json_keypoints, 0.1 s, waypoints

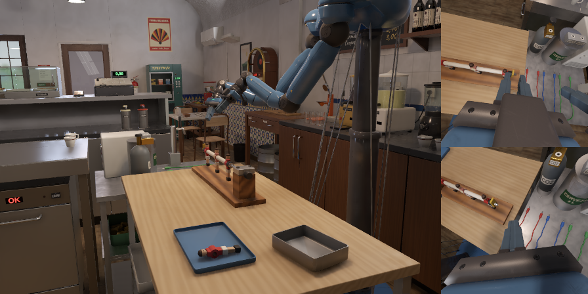R 658 -242 262, 32 56 -76, 87 -50 0, 0. L 584 -99 317, 65 31 -69, 43 -90 0, 19. Base. Camera 389 1727 483, 10 -98 -19, -99 -10 -2
{"right": {"points": [619.9, -308.6, 354.3, 649.7, -236.6, 262.5, 667.1, -246.6, 262.5]}, "left": {"points": [506.5, -136.5, 400.0, 592.6, -116.4, 316.5, 575.7, -81.3, 316.6]}, "base": [0.0, 0.0, 0.000]}

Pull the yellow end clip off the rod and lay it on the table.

{"right": {"points": [617.7, -306.7, 355.0, 647.7, -235.2, 262.9, 665.1, -245.1, 263.0]}, "left": {"points": [504.3, -134.0, 400.4, 590.9, -114.5, 317.3, 574.1, -79.4, 317.1]}}
